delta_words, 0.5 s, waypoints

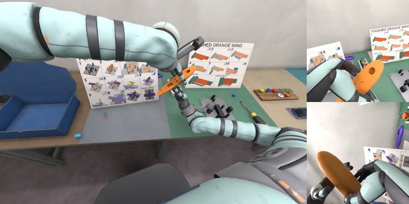R 89 307 326, -62 -78 3, -22 21 95, 39, tips 12 10 105, 18 62 105, 3 61 105. L 111 272 334, 59 80 -3, 24 -22 -95, 63, tips 13 -1 104, 18 -77 105, 4 -77 105. Base. Head -19 46. Camera 1375, 3 79 61, 100 -4 0

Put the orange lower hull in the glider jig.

R right 0 close 15t501521497i499487497m500493498 L right 0 close 18t500490500i500509500m500509500
